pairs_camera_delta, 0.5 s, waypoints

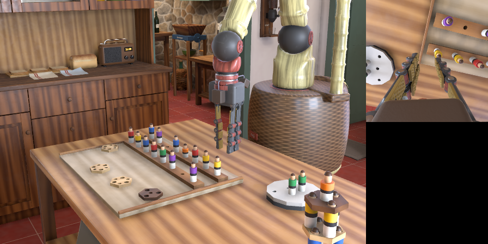R 124 61 1253, 2 96 27, -74 -17 65, 34. Base. Camera 537, -2 -96 -28

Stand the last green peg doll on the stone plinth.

position x=-160 y=-20 z=+108 rotation rx=-0.6 ry=-29.7 rz=-8.1 grip=+1 | base forward=+0 left=+0 turn_left=+0.0
